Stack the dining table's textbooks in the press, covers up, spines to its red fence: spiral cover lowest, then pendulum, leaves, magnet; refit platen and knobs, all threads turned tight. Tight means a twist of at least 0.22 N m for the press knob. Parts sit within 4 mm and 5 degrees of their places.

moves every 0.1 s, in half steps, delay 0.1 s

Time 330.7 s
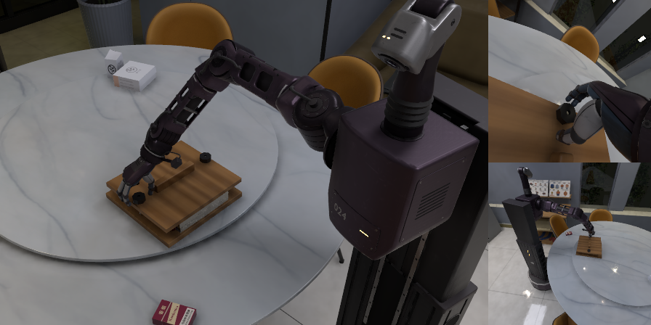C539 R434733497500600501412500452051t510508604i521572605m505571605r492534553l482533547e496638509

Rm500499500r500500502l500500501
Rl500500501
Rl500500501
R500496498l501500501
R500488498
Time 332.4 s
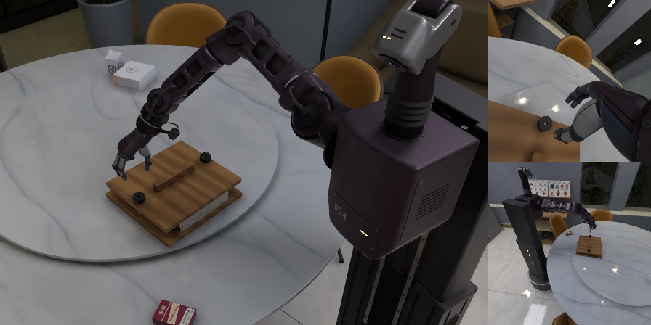C539 R434710497500600501412500452049t512509605i520570606m505570605r492533555l482533550e504624513

hold
hold
hold
hold
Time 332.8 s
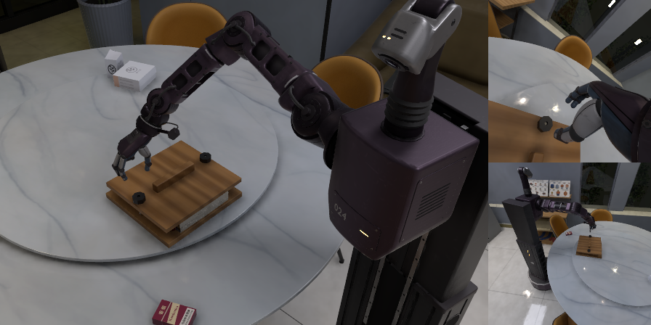C539 R434710497500600501412500452049t512509605i520570606m505570605r492533555l482533550e504624513

hold
hold
hold
hold
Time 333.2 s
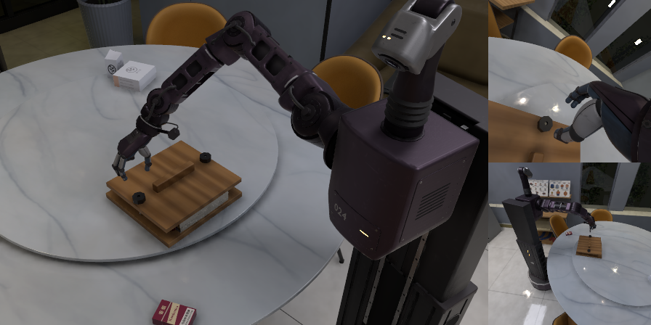C539 R434711497500600501412500452049t512509605i520570606m505570605r492533555l482533550e504624513

done
